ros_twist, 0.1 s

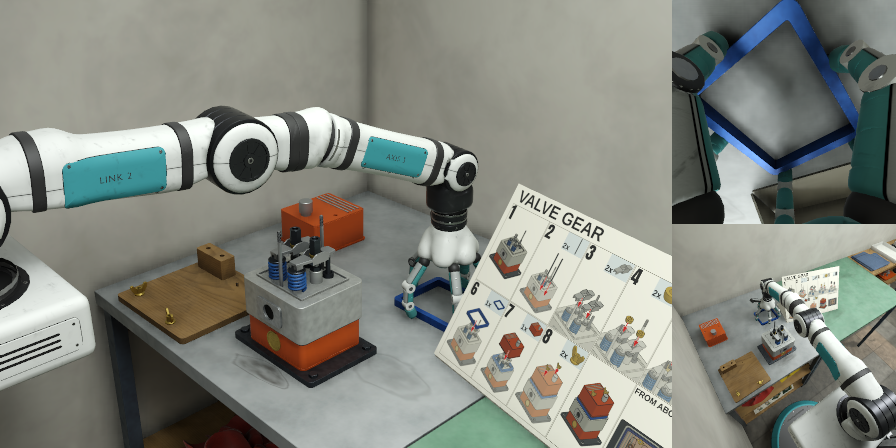R 808 -88 17, 2 0 -100, 0 -100 0, 146, tips 0 -81 147, 66 -22 147, 47 66 148, -46 66 148, -65 -21 147. Base. Camera -161 -920 755, 59 69 -42, 75 -66 -1

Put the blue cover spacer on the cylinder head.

twist: {linear: {x: 0.000, y: 0.002, z: 0.188}, angular: {x: 0.00, y: 0.00, z: 0.00}}
gripper: {position: 0.131}
thumb: {thumb_x: 0.000, thumb_y: 0.000, thumb_z: 0.000}
index: {index_x: 0.000, index_y: 0.000, index_z: 0.000}
middle: {middle_x: 0.013, middle_y: -0.001, middle_z: 0.000}
ring: {ring_x: -0.011, ring_y: 0.000, ring_z: 0.000}
little: {little_x: 0.000, little_y: 0.000, little_z: 0.000}
cmd_vel: {linear: {x: 0.000, y: 0.000}, angular: {z: 0.00}}
